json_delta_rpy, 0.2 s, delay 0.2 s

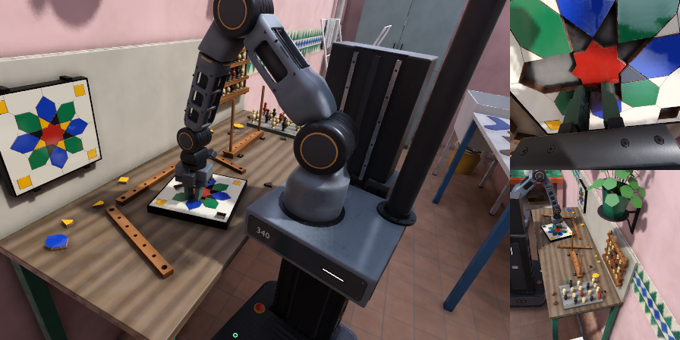R 118 -346 36, 0 -1 -100, -43 90 -1, 19. Base. Camera 616 210 561, -71 -49 -50, -61 79 10

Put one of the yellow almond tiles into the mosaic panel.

{"arm": {"position": {"x": 1.3, "y": -1.5, "z": 3.3}, "grip": 0.36}}
